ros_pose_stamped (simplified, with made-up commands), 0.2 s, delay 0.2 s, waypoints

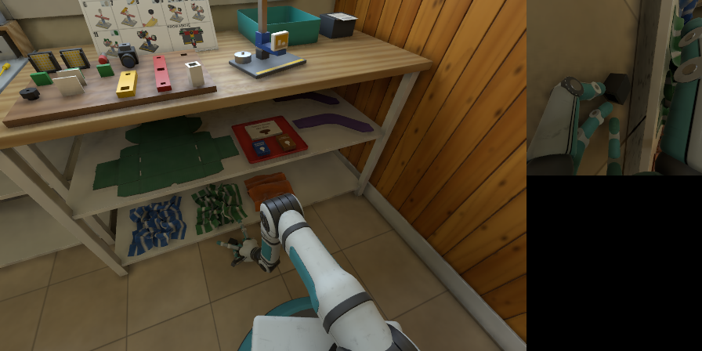R 579 330 31, 57 60 -56, 82 -43 38, 108, tips 0 -35 147, 112 -36 129, 68 95 130, -20 28 146, -10 -3 147. Base. Camera 23 190 1083, 70 3 -71, 4 -100 0
pose: {position: {x: 0.5790, y: 0.3299, z: 0.0306}, orientation: {x: -0.706, y: -0.530, z: -0.464, w: 0.076}}
gripper: {position: 0.1081}
thumb: {thumb_x: 0.0000, thumb_y: -0.0348, thumb_z: 0.1467}
index: {index_x: 0.1121, index_y: -0.0364, index_z: 0.1291}
middle: {middle_x: 0.0685, middle_y: 0.0949, middle_z: 0.1298}
ring: {ring_x: -0.0201, ring_y: 0.0278, ring_z: 0.1465}
little: {little_x: -0.0100, little_y: -0.0028, little_z: 0.1469}
base: {forward: 0.0000, left: 0.0000, turn_left: 0.000}

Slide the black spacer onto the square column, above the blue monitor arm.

pose: {position: {x: 0.5887, y: 0.3568, z: 0.0289}, orientation: {x: -0.705, y: -0.533, z: -0.461, w: 0.081}}
thumb: {thumb_x: 0.0000, thumb_y: -0.0339, thumb_z: 0.1460}
index: {index_x: 0.1117, index_y: -0.0366, index_z: 0.1290}
middle: {middle_x: 0.0686, middle_y: 0.0944, middle_z: 0.1300}
ring: {ring_x: -0.0206, ring_y: 0.0276, ring_z: 0.1466}
little: {little_x: -0.0097, little_y: -0.0026, little_z: 0.1467}
base: {forward: -0.0001, left: 0.0000, turn_left: 0.000}
